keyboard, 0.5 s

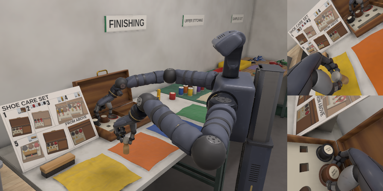R -219 622 1397, 0 100 0, -98 0 -21, 43, tips 15 16 124, 24 74 125, 6 74 125, -10 43 56, -22 41 51. L -58 525 944, 1 100 1, 84 0 -54, 20, tips 15 -27 124, 24 -63 126, 5 -63 125, -10 -43 56, -22 -42 51. Base. Camera 680, 1 33 94, 100 -3 0

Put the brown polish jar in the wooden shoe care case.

R> z9 thumb -1 -15 2 index 1 10 1 middle 0 12 1 L> x15
